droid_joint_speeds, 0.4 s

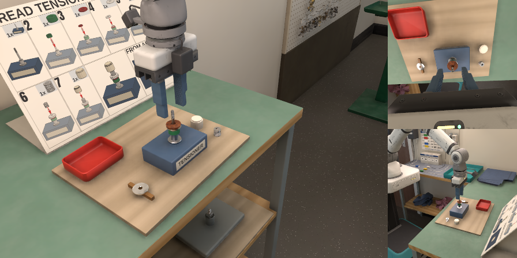R joints 0 45 78 0 58 -13, 700 1 127, -1 0 -100, 22 -98 0, 41. Torso joints 490. Camera 235 309 457, 65 -50 -57, -63 -78 -4

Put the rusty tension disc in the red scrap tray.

[0.00, 0.08, 0.04, 0.00, -0.12, 0.00, 0.63, 0.000]
